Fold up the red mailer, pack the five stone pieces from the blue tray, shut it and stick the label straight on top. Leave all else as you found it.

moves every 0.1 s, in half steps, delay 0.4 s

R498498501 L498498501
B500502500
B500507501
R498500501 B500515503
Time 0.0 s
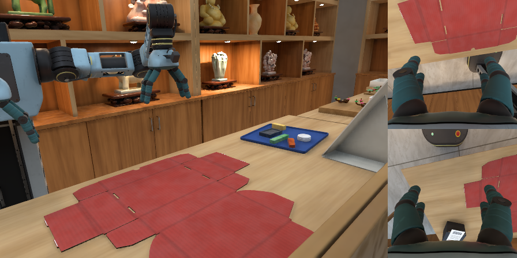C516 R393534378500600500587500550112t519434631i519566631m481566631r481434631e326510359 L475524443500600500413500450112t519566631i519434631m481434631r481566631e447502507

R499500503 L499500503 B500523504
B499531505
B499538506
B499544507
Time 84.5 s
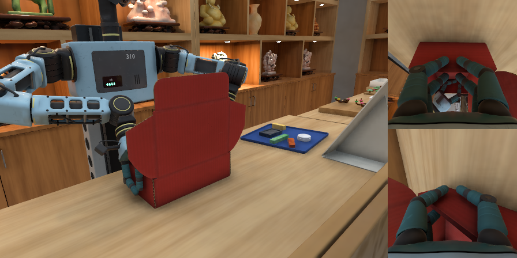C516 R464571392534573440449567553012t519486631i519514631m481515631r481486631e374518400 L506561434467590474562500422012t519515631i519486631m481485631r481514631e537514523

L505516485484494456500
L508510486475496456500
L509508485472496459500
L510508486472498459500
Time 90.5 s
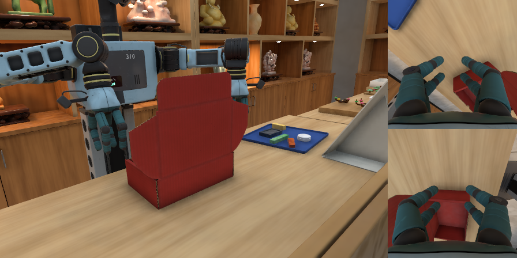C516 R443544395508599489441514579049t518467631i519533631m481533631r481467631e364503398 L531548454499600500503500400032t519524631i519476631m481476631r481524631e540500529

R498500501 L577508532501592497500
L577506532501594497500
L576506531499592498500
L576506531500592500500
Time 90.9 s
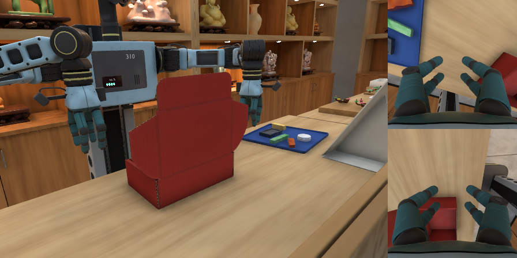C516 R433542395500600500440500580050t518467631i519533631m481533631r481467631e358502400 L546550460499600500445499417033t519525631i519475631m481475631r481525631e540501536

L574506532499592498500e501492509
L574506532499594498500e500492504
L577508532499590498500
L578512534501584497500
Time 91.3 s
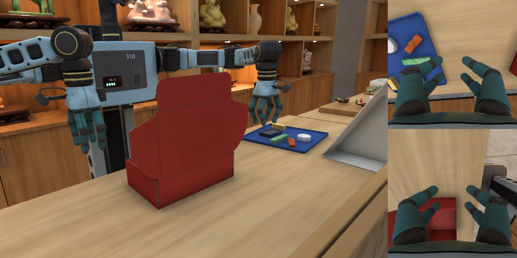C516 R433542395500600500440500580050t518467631i519533631m481533631r481467631e358502400 L559551465499600500410499457033t519525631i519475631m481475631r481525631e540501539

L582520534501564497500
L589532537501538497500
L577536532
L549532522
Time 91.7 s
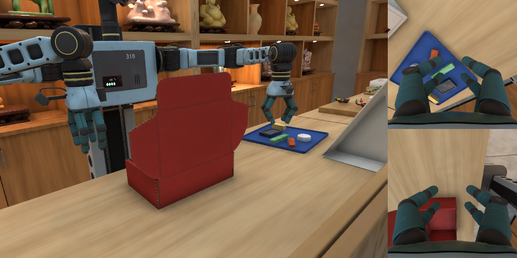C516 R433542395500600500440500580050t518467631i519533631m481533631r481467631e358502400 L570552470499600500400499503033t519525631i519475631m481475631r481525631e540500540

L520522509
hold
hold
hold
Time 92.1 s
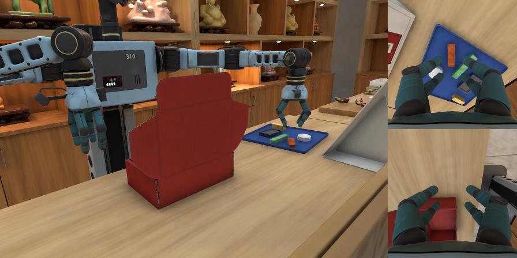C516 R433542395500600500440500580050t518467631i519533631m481533631r481467631e358502400 L585558475499600500403500525033t519525631i519475631m481475631r481525631e540502538

L498498501500500500500
hold
hold
hold
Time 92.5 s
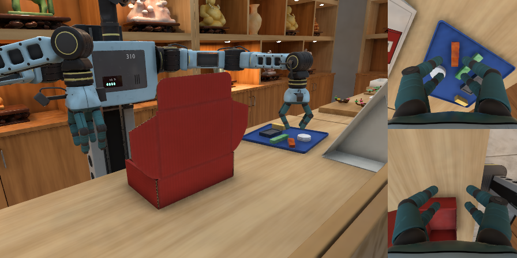C516 R433542395500600500440500580050t518467631i519533631m481533631r481467631e358502400 L586560476500600500403500525033t519525631i519475631m481475631r481525631e540502537

hold
R497498502 L497498502
R495498503
L497496502
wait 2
R497500499
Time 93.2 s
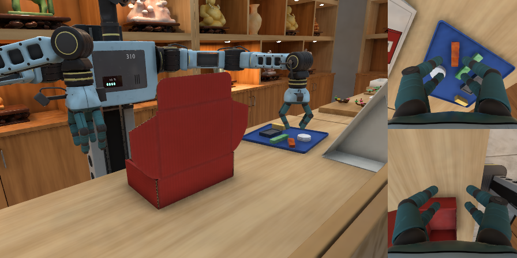C516 R433542395500600500440500580050t518467631i519533631m481533631r481467631e358502400 L586560476500600500403500525033t519525631i519475631m481475631r481525631e540502537

hold
L496504500
L493528497
L492554495
L492566495
L493562497
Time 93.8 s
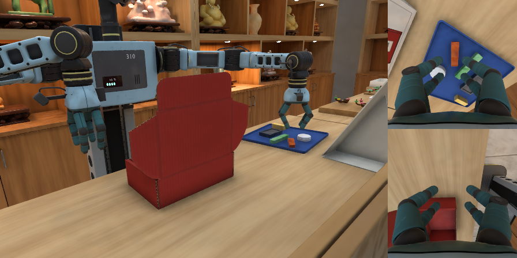C516 R433542395500600500440500580050t518467631i519533631m481533631r481467631e358502400 L586559476500600500403500525033t519525631i519475631m481475631r481525631e540502538

L494546499
L498530501
L503516501
L507508500
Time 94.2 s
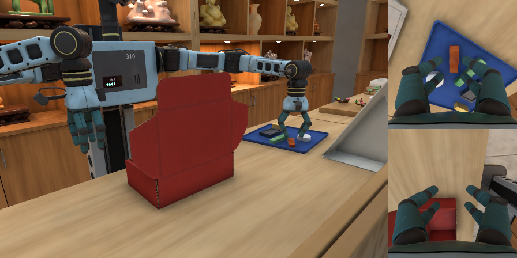C516 R433542395500600500440500580050t518467631i519533631m481533631r481467631e358502400 L585569475500600500403500525033t519525631i519475631m481475631r481525631e540506536

L506506499
L502506499
hold
L498502501
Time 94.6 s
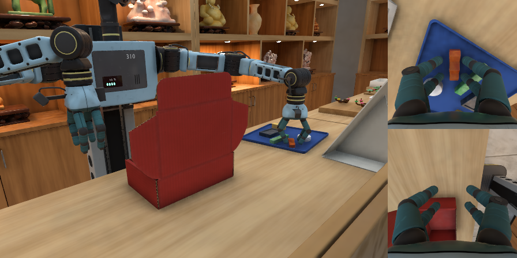C516 R433542395500600500440500580050t518467631i519533631m481533631r481467631e358502400 L585574475500600500403500525033t519525631i519475631m481475631r481525631e540507535

hold
Lt500495500i500505500m500505500r500495500
hold
Lt500495500i500505500m500505500
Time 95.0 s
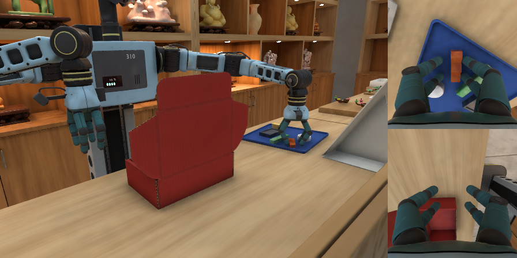C516 R433542395500600500440500580050t518467631i519533631m481533631r481467631e358502400 L586575475500600500403500525033t519525631i519475631m481475631r481525631e539508535

Lt500495500i500505500m500505500r500495500
Lt500495500i500505500m500505500r500495500
Lt500495500i500505500m500505500
Lt500495500i500505500m500505500r500495500
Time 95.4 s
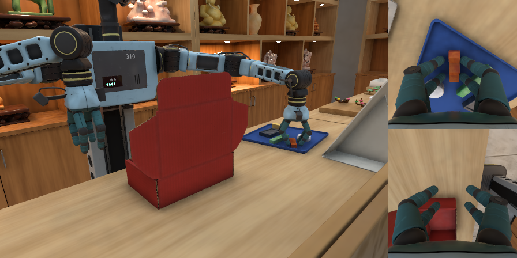C516 R433542395500600500440500580050t518467631i519533631m481533631r481467631e358502400 L586575475500600500403500525024t519520631i519479631m481480631r481521631e539508535

Lt500497499i500504499m500504499r500496499
Lt500492496i500513495m500513495r500488495
Lt500486494i500521490m500521490r500480491
L498496501t500485493i500523489m500523489r500478490
L498484501
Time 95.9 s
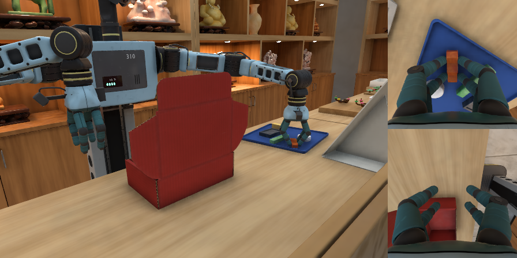C516 R433542395500600500440500580050t518467631i519533631m481533631r481467631e358502400 L586575475500600500403500525017t519516632i519483632m481484632r481517631e539508535

L498466501
L498440501
L497418502
L497414502
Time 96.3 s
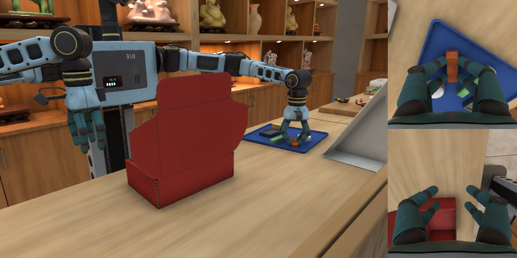C516 R433542395500600500440500580050t518467631i519533631m481533631r481467631e358502400 L586575475500600500403500525014t519515631i519484631m481485631r481515631e539507535

L496424500
L497450499
hold
hold
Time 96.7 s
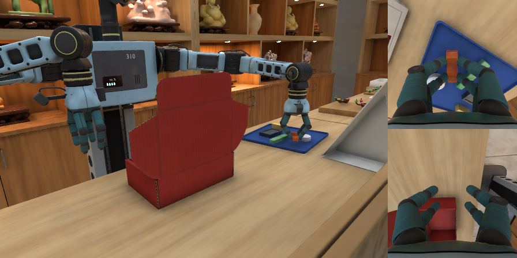C516 R433542395500600500440500580050t518467631i519533631m481533631r481467631e358502400 L586567475500600500403500525014t519514630i519484631m481485631r481515631e540505536

hold
hold
L459480488500498500500
L421466471500492500500
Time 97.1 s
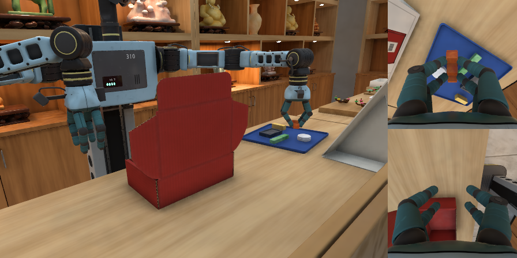C516 R433542395500600500440500580050t518467631i519533631m481533631r481467631e358502400 L586557475500600500403500525014t519514630i519484631m481485631r481515631e540502536

L388464459500478500500
L376474457500460500500
L373486454500446500500
L373494454499440503500e501494490
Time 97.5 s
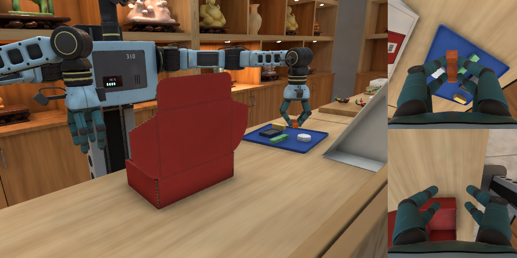C516 R433542395500600500440500580050t518467631i519533631m481533631r481467631e358502400 L583555473500600500403500525014t519514630i519484631m481485631r481515631e540502537

L373498454499438503500
L373498454499436503500
L372498453499436503500
L372498453499436503500t500487494
